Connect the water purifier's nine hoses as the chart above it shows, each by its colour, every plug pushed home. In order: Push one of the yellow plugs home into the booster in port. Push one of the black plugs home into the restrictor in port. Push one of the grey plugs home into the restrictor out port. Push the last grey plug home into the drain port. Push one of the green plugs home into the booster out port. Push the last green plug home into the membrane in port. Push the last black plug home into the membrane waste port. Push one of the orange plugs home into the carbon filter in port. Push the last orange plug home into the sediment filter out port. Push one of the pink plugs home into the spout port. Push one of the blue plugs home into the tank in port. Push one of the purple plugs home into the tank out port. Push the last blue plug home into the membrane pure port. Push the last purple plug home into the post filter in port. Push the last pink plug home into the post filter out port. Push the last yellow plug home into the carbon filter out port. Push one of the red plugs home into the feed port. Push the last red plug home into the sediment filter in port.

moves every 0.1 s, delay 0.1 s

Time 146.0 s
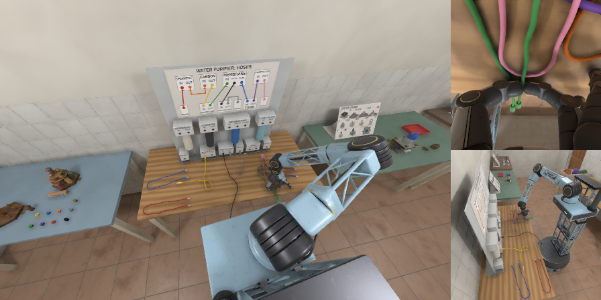C550 R596768379514596475596493526000t500484657i530614665m500505661r470607670e641617343 E484550

R500479501501496501500i500492505r500491504
R501477502501494500500t500516491i500492505m500475482r500493503e501480496
R502479503502490501500t500513493i500492505m500479486r500492503e502482494
R504482504503486502500t500510495i500491504m500484490r500494503e502481492
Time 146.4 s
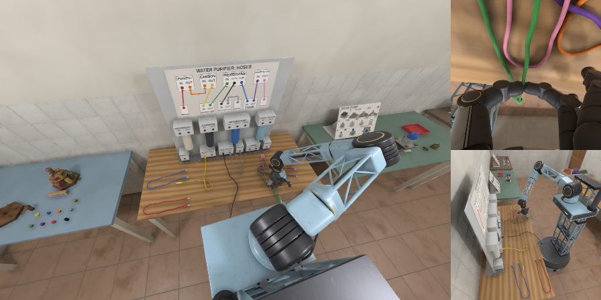C550 R596761379515596477595493531000t500485658i530604672m500505661r470596675e642610341 E484550

R504486503503484502500t500512493i500492504m500481487r500497501e501483493
R504488504503483501500t500514492m500478485r500501500e501485494
R504491504502482501500t500516490m500476482e501488495
R505494503502482501500t500517489i500499500m500474480e501490495
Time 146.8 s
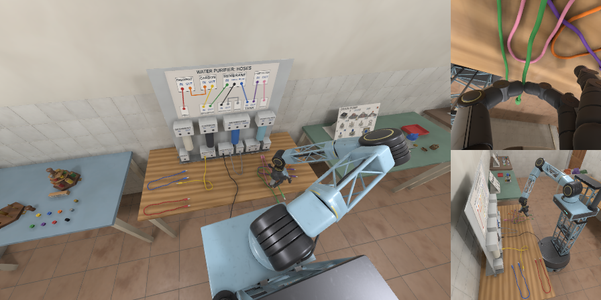C550 R597756381517597485585493552000t500484659i530595676m500506662r470592677e642603338 E484550

R505496503501482501500t500519487m500471477e500491496
R505497503501482501500t500520487i500501499m500470476r500501500
R505498503500482501500
R505499503500482501500i500501500m500471476
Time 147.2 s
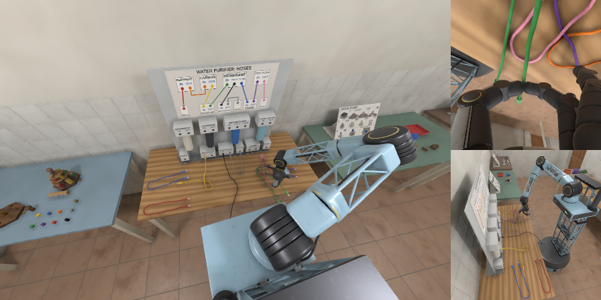C550 R599754383519598491570493571000t500485659i530593677m500505662r470594677e642599337 E484550

R505501502500482500500e500496499
R505501502501482500500e500497498
R505501503501482500500e499495499
R505501503500482499500e498495501
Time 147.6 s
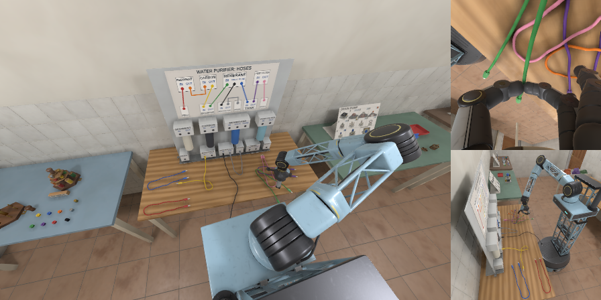C550 R602754384520598498545493589000t500485659i530595676m500505662r470595677e642597336 E484550

R505502503500482499500e498496502
R505503502500481500500e498496501
R505503502500482500500e499497500
R505504502500482499500e499498500
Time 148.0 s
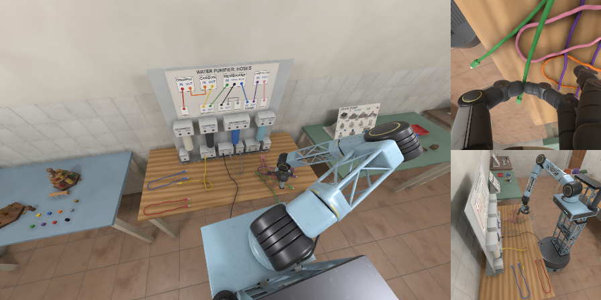C550 R604755385520598503517493598000t500485659i530595676m500505662r470595677e641595337 E484550

R505505503500482499500e499499501
R506507502500482499500
R506510502501482498500
R505513502501484498500
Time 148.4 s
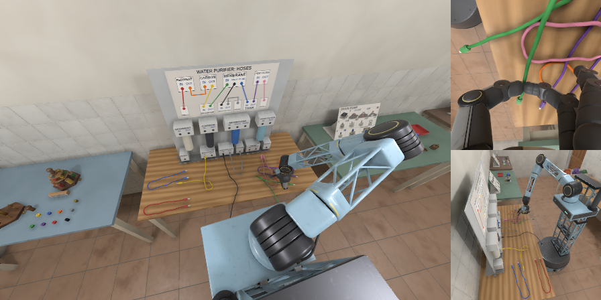C550 R607757387520598509490493599000t500485659i530595676m500505662r470595677e640594337 E484550

R503517502501487498500
R503521501501491497500
R502523500501494497500
R501521500501496497500t500518487i500499500m500473478
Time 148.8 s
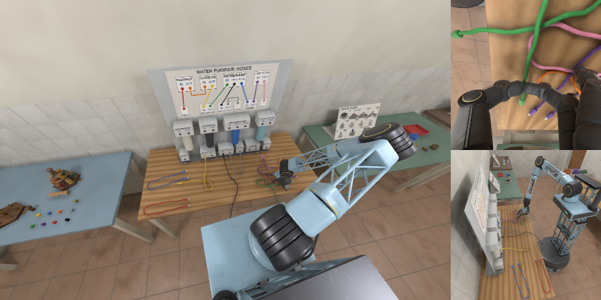C550 R609764388522597514470493595000t500485659i530595676m500505662r470595677e640600340 E484550

R501515499t500519487m500472477
Rt500520486m500471476
R499509502496500497500
Ri500495503
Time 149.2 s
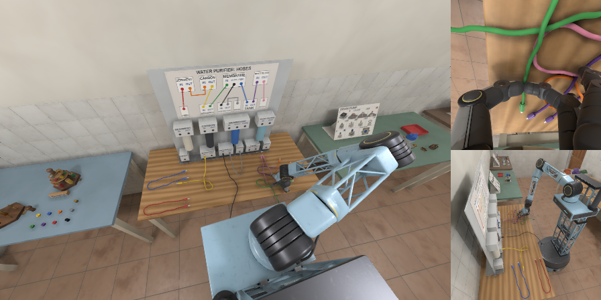C550 R609768388521596520466488593000t500485659i530600673m500505662r470595677e644606336 E484550

hold
hold
hold
hold
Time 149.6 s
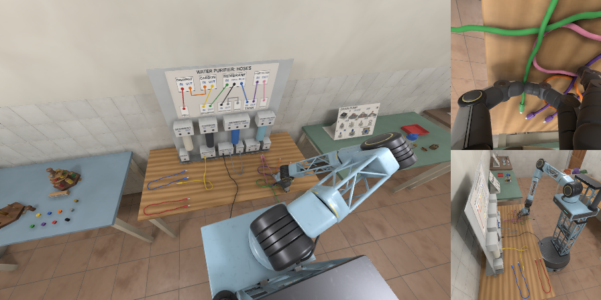C550 R610768388521596521466487593000t500485659i530599674m500505662r470595677e645606336 E484550

hold
hold
hold
hold
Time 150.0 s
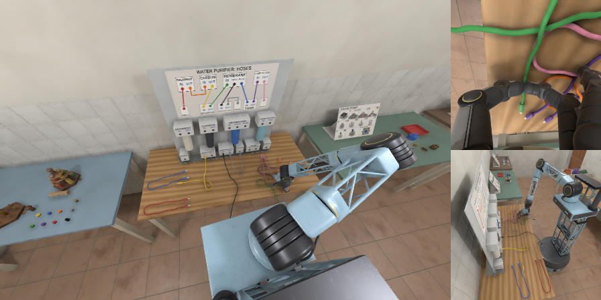C550 R610769388521596521466487593000t500485659i530600673m500505662r470595677e644606336 E484550

hold
hold
hold
hold
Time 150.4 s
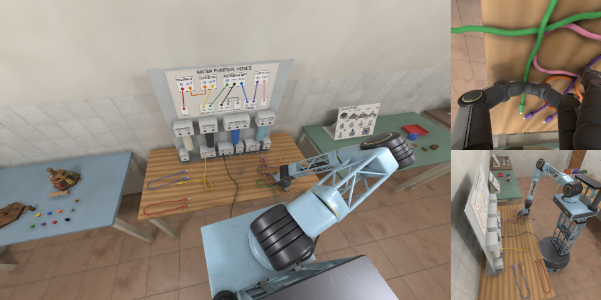C550 R609769388521596521466487593000t500485659i530601673m500505662r470595677e644606336 E484550

R499505501t500519487i500494503m500472477r500501499
R499503501t500512491i500503499m500483485r500509495
R499502501t500499497i500514492m500503495r500521487
R499502501t500491499i500521486m500516498r500520488
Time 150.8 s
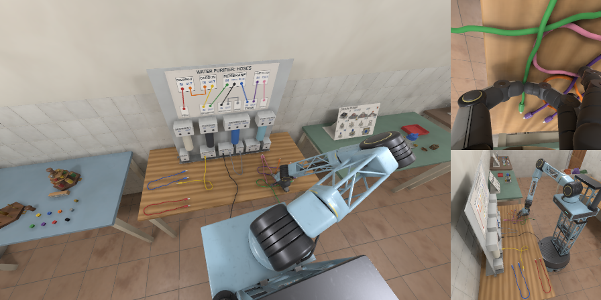C550 R609768388521596520466488593000t500485659i530601673m500505662r470595676e644606337 E484550

R499501501t500489500i500520486m500517499r500516489
R500499500t500490500i500517486m500516501r500512491
Rt500495500i500508493m500507501r500510492
Rt500499500i500501499
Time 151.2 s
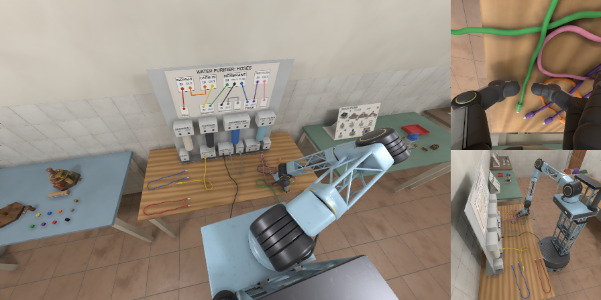C550 R609769388523596517466492594022t500476658i530624658m500521660r470618662e641605340 E484550

Rm500499500
Rm500499500
R500498500
R498489499
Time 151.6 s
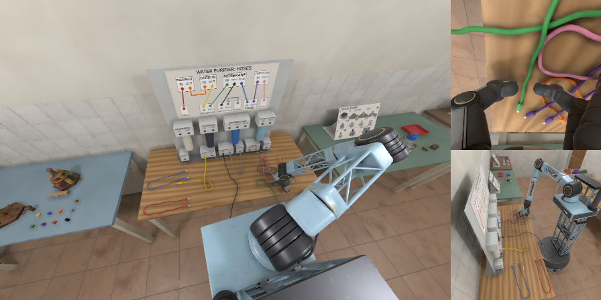C550 R609769388524596516466493594025t500475658i530625656m500523660r470625657e641604341 E484550

R498480498e498482496
R510475502498504497500e493475500
R525475509497508495500e488473505
R538479516496508498500e490474502
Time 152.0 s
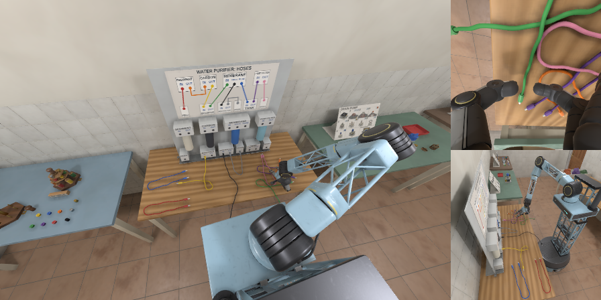C550 R609763387525596515467493594024t500475658i530625656m500523660r470625657e640597340 E484550

R546485518496504501500e495477496
R549492516500499503500e504487487
R543500513504496503500e512498480
R527510508505497502500
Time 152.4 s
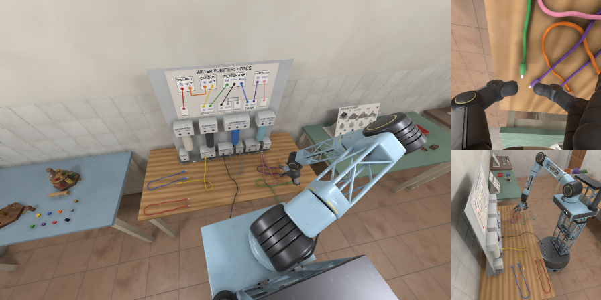C550 R626755394527596509474499597024t500475658i530625656m500523660r470625657e638588338 E484550

R511518503503498501500
R502514501
hold
hold
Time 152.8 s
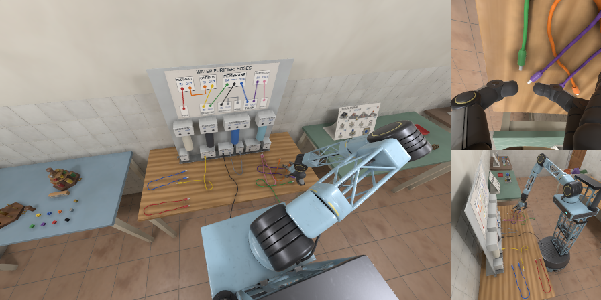C550 R637759396524596514471493595024t500475658i530625656m500523660r470625657e641593334 E484550

hold
R491506496500502500500
R482512493500504501500
R479514492500505501500
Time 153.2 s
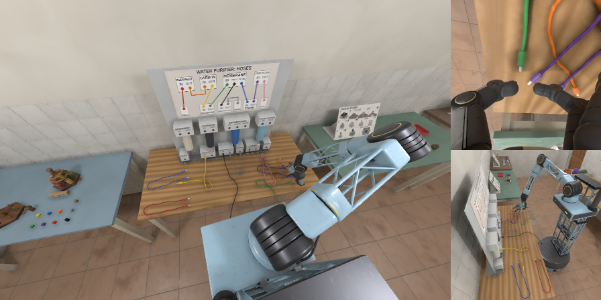C550 R636760396525596514471493595024t500475658i530625656m500523660r470625657e642594334 E484550

R481514493499504501500
R487513495499503501500
R492513497
R497513498
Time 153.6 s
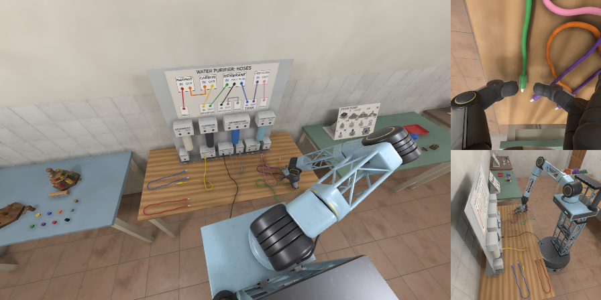C550 R628766393524596512477493597024t500475658i530625656m500523660r470625657e643600336 E484550

R499512499
R500508500
hold
hold
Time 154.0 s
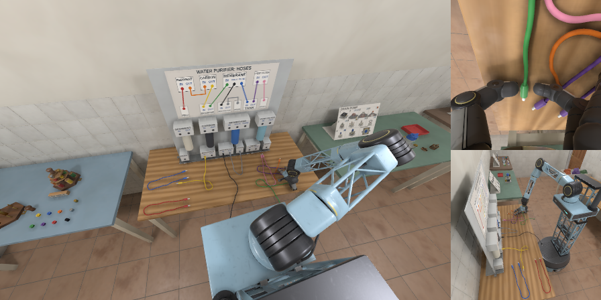C550 R627771393524596511478494597023t500476657i530625656m500523660r470625657e643604338 E484550

Rm500499500
Rt500503501m500495500
hold
Rm500495500
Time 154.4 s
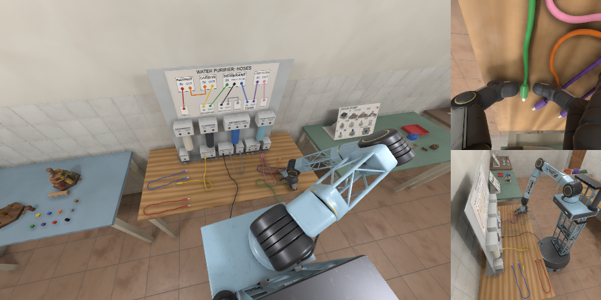C550 R627771392524597511478494597020t500477656i530625656m500520660r470625657e643604338 E484550

Rm500495500
Rt500502502m500495500
Rt500502502
Rt500503502m500495501
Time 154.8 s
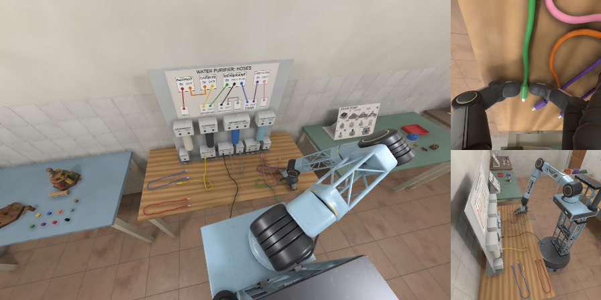C550 R627771392523597511478494597012t500479656i530625656m500515660r470625657e643604338 E484550

Rt500499501m500500501
R500503501t500504498i500496503m500490494r500497503
Rt500511494i500493506m500481487r500493506
Rt500516492i500493506m500475482
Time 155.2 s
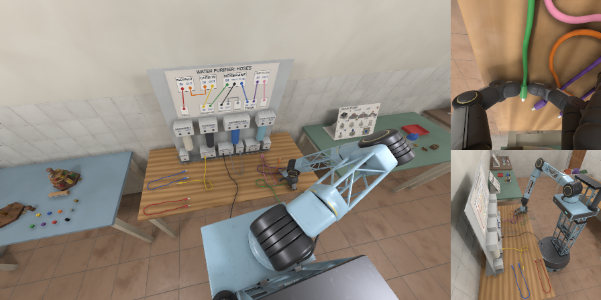C550 R627771392523597511478494597009t500480656i530623658m500512659r470624658e643604338 E484550

Ri500492506m500477484r500492506
Rt500517492i500492506m500475484r500492506
Ri500492506r500492506
Ri500492506r500492505
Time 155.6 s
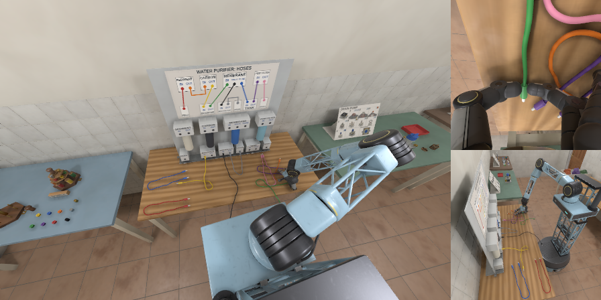C550 R627771393523597512478493597007t500481656i530619662m500511659r470614665e643604337 E484550

Rr500492505
R500501500i500492506r500492505
R497491499r500492505e500494498
R494479498t500517491i500492506m500473482r500492504
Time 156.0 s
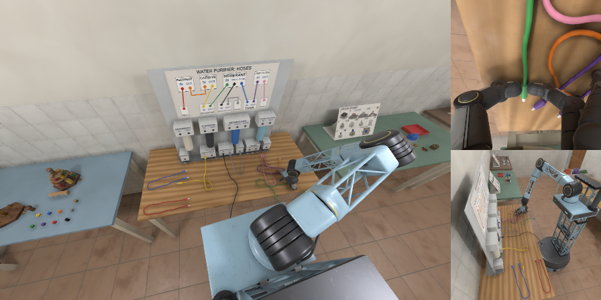C550 R626770393523597513478493597006t500482656i530616664m500511659r470605671e643604336 E484550

R488464500499498500500t500516492i500492505m500474483
R482455504499495500500t500512494i500492505m500479487r500494503
R478448506499494500500t500509496i500492505m500484491r500493503
R475445507499494501500t500510495i500492505m500482490e479448499
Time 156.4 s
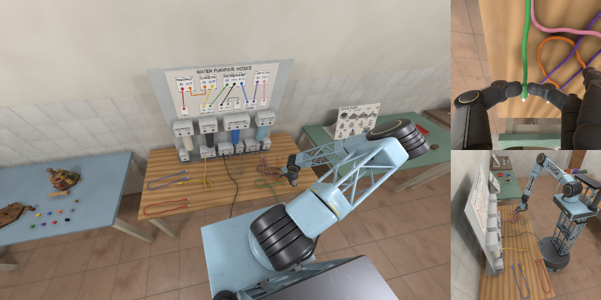C550 R620754393523597513474493596006t500482657i530606671m500511660r470597676e640592336 E484550

R474444507499493501500t500512493i500493504m500480487r500497501e477448496
R473445508499492501500t500514492i500496502m500477485e474449496
R470446508499491501500t500516491m500475483r500502499e472450495
R468447507499491502500t500517489i500499500m500473480e472453492
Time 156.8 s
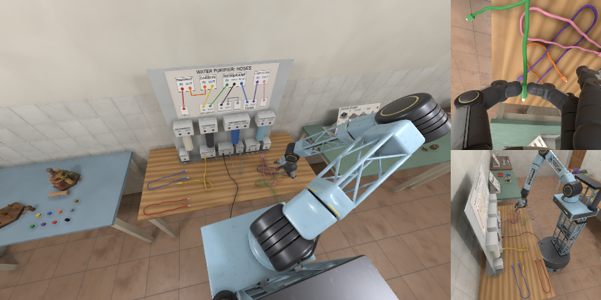C550 R610733396521597515465493593006t500482657i530599675m500511660r470592677e630569334 E484550

R464450505499490502500t500517490i500499500e473457489
R460454504500489503500t500518489i500498500m500472480e474462488
R454462503500488504500i500497501e477469490
R449469500500487504500e481477494
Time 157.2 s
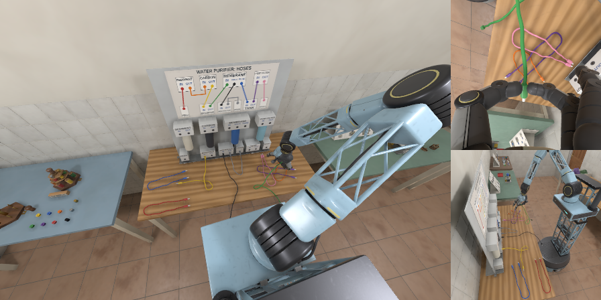C550 R594711399516597517451493587006t500482657i530597675m500511660r470594677e618550330 E484550

R444479499500486505500e485485499
R440486499501485505500e487492505
R439492500500485505500e489499512
R439495500499485505500e491504516
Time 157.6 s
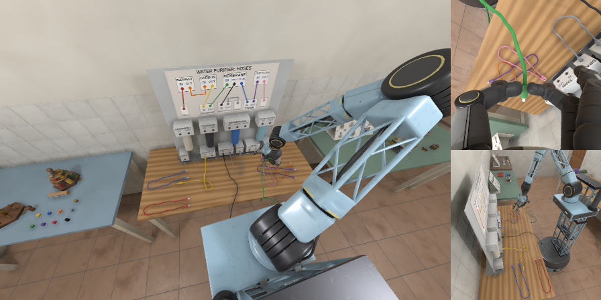C550 R570701399507598521434489575006t500482657i530595676m500512660r470594676e611542330 E484550

R439500502499484506500e493510521
R439504503499484507500e495515525
R440508505498483507500e497522530
R441513507498482507500e499530534
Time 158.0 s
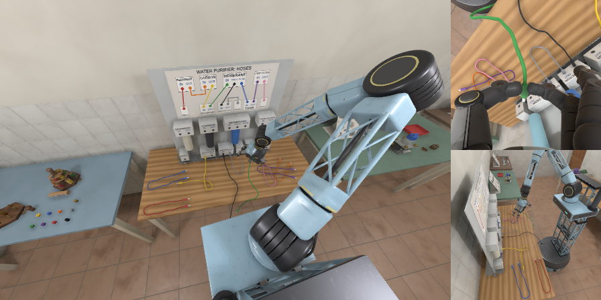C550 R540701400493598519418483555006t500482657i530595676m500512660r470594676e607546339 E484550

R444519509498482508500e501539537
R446524512498482508500e502546539
R449528515499482508500e501552539
R452533518500483508500e497555538
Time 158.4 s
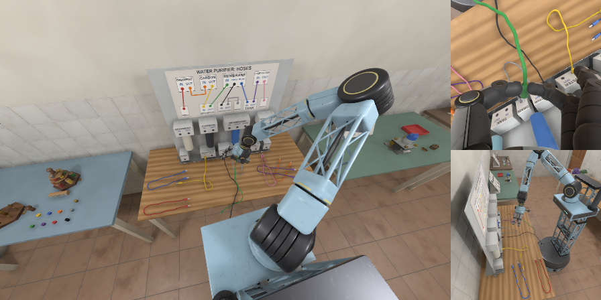C550 R518709404480597513409477534006t500482657i530595676m500512660r470594676e606562356 E484550

R455536520502485508500e492555536
R458539522503486507500e488554534
R461541523505487507500e487553530
R463542524506489507500e486553526
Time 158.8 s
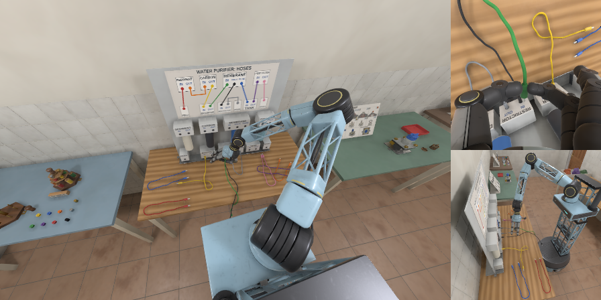C550 R496726414466594507406466509006t500482657i530595676m500512660r470594676e602586372 E484550

R465542526506490507500e484552523
R466542528506491507500e483552520
R469540529506493507500e484551516
R474536530506495506500e488551511
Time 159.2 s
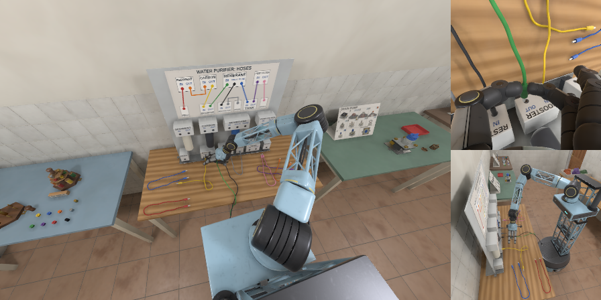C550 R480744425456589508410457491006t500482657i530595676m500512660r470594676e595609383 E484550

R483525530504497504500
R491515526503499502500
R497506517
Rt500516491i500499500m500473482
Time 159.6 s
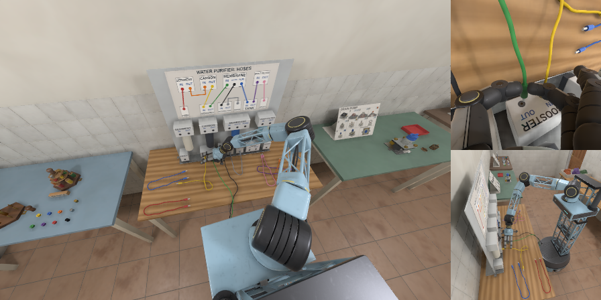C550 R473754437451587510413453485006t500482657i530595676m500512660r470594676e590627386 E484550

Rt500515492m500476484r500499500
Rt500511494i500496502m500480488r500496502
Rt500508496m500485492
Ri500509496r500508497
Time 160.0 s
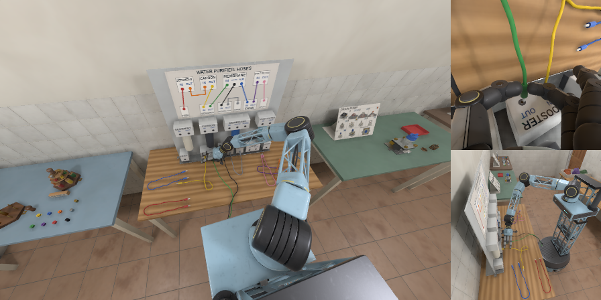C550 R473754437451587511413453485006t500482658i530592677m500512661r470592677e590628387 E484550

Ri500517491r500517491
Ri500517491m500485491r500517491
Ri500516490r500516490
Ri500516489r500516489
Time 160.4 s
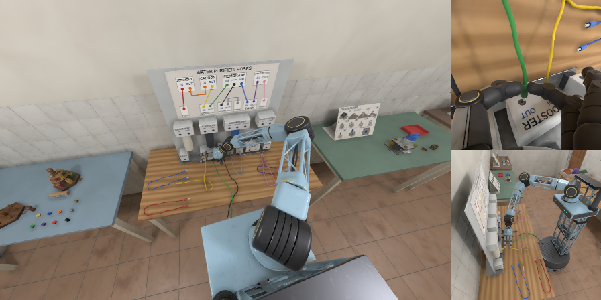C550 R473754437451587511413453485007t500482658i530607670m500512661r470607670e590628387 E484550

Rt500509495i500515489r500515488
Ri500512491r500512490
hold
hold
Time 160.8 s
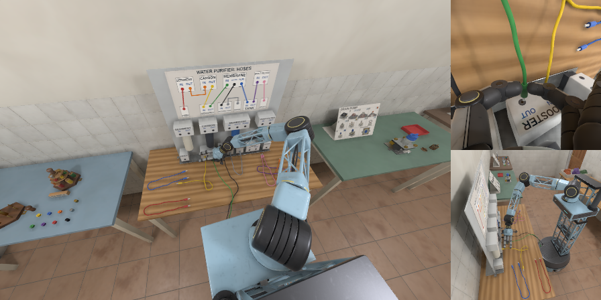C550 R473754437451587511413453485007t500482658i530625657m500512661r470623658e590628387 E484550

hold
hold
hold
R499502505499500500500
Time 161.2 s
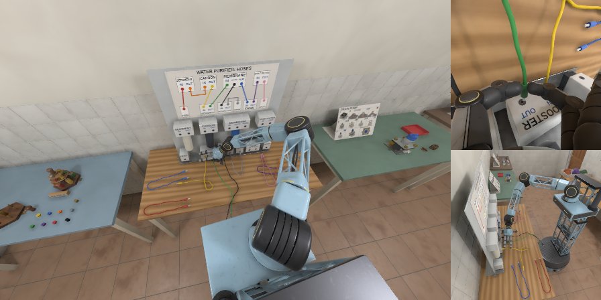C550 R473754437451587511413453485007t500482658i530624657m500512661r470625656e590628387 E484550

R497504509498501499500
R497505510
R497504509499501500500
R497504507
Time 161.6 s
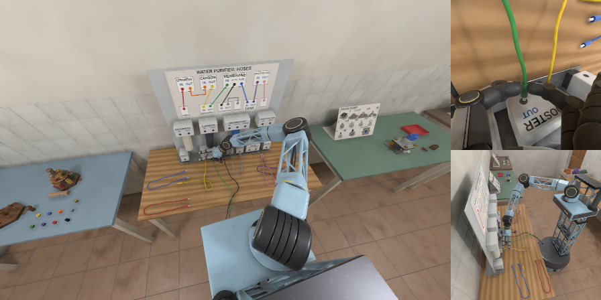C550 R472756440452587510413453487007t500482658i530624657m500512661r470625656e588630387 E484550

R497504506
R497503505e499507500
R498502505
R499501506
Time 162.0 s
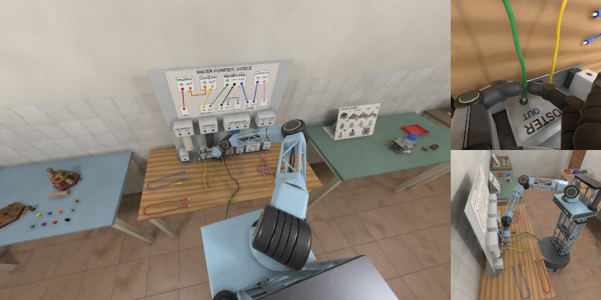C550 R471757443452587509413453488007t500482658i530624657m500512661r470625656e587634388 E484550

R499499508
R499499510
R499499509
R500499507
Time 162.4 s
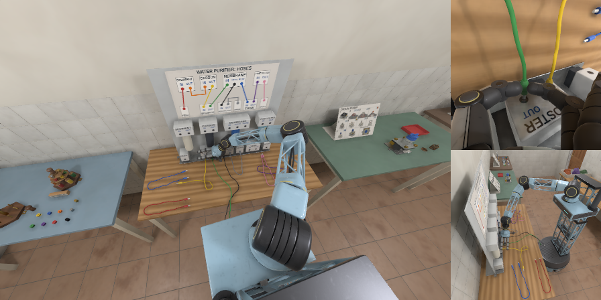C550 R471757445452587509413453488007t500482658i530624657m500512661r470625656e587635388 E484550

hold
hold
hold
hold
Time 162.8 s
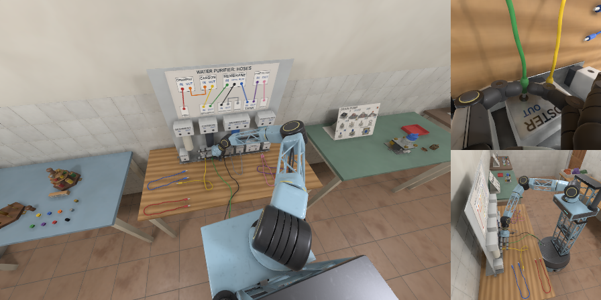C550 R470757446452587509413453488006t500482658i530624657m500511661r470625656e586635388 E484550

hold
hold
hold
hold
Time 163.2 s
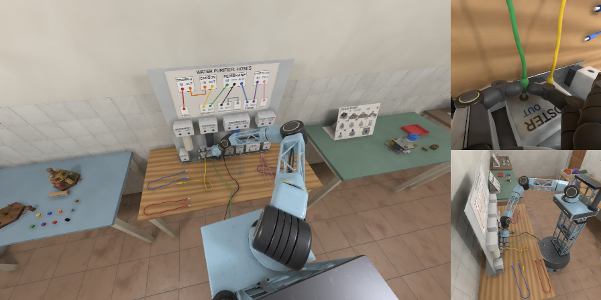C550 R470757446452587509413453488006t500482658i530624657m500511661r470625656e586635388 E484550

hold
R500500500
R501500498500500500500
hold
R501499499
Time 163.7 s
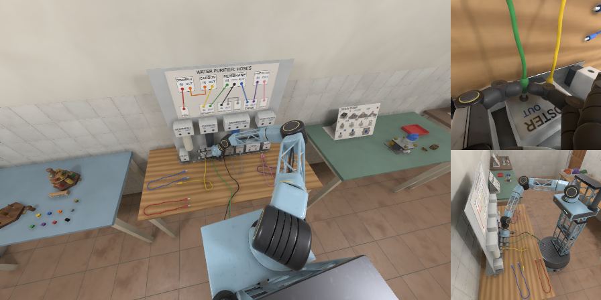C550 R471757445452587510413453488006t500482658i530624657m500511661r470625656e586635388 E484550

R500499501
R500499503
R499500504
R499500504
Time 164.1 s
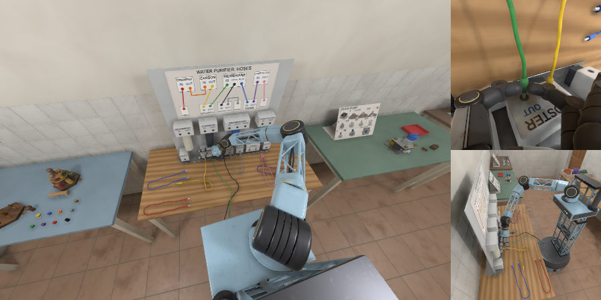C550 R471757446452587509413453488006t500482658i530624657m500511661r470625656e587635388 E484550

R499500505
R499500505
R500500506
R500500507
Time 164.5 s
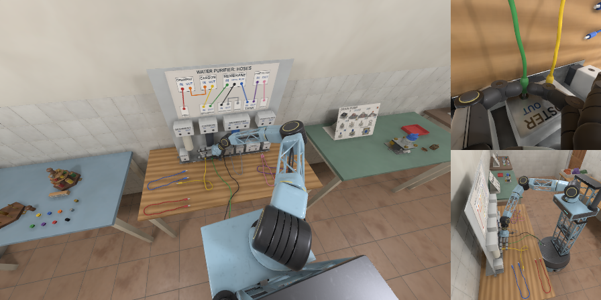C550 R470757447452587509413453488006t500482658i530624657m500511661r470625656e586636388 E484550

hold
R500499505500500500500
hold
hold
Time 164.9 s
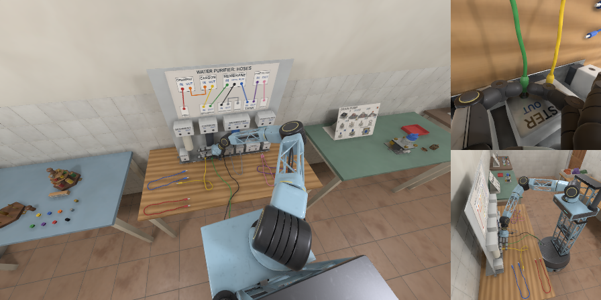C550 R470757448452587509413453488006t500482658i530624657m500511661r470625656e585636389 E484550

R500500503502501500500
R500499502504502500500
R501498502
R501498503
